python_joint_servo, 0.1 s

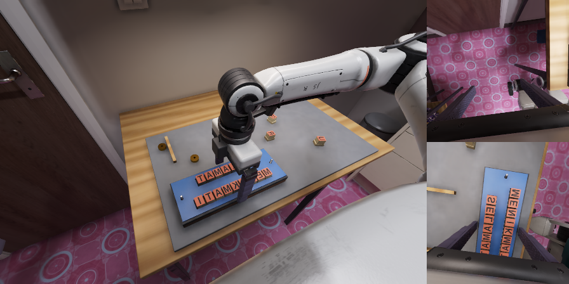R joints 96 50 -97 128 -89 86 169, 346 -179 52, 0 -1 -100, -100 1 0, 118. L joints 65 71 -44 123 96 -113 51, 350 330 140, 0 0 -100, 0 -100 0, 128. Torso joints 289. Base. Head -25 47. Camera 142 -34 458, 62 -29 -73, -42 -91 0
right.servo_j([1.678, 0.869, -1.699, 2.235, -1.546, 1.499, 2.944])
right.gripper.move(0.118)
left.servo_j([1.143, 1.239, -0.771, 2.152, 1.677, -1.973, 0.885])
left.gripper.move(0.128)
torso.move(0.289)
base.move(0.000, 0.000, 0.000)
head.move(-0.438, 0.820)

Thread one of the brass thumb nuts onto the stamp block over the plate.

right.servo_j([1.706, 0.865, -1.671, 2.223, -1.501, 1.528, 2.909])
head.move(-0.436, 0.820)
